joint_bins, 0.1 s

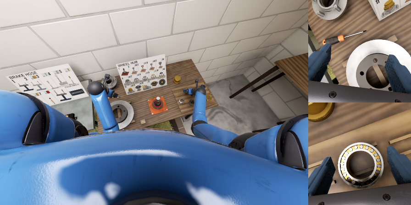R joints 14 14 64 19 -47 146, 623 -291 33, 56 11 -82, 19 -98 0, 91. L joints 22 -6 132 0 -100 138, 427 353 247, 40 15 -91, -29 -91 -28, 94. Torso joints 803. Base. Camera 89 5 897, 40 3 -92, 8 -100 0

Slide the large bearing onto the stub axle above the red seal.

128 128 127 128 128 128 247 128 128 128 128 128 128 255 128 128 128 128
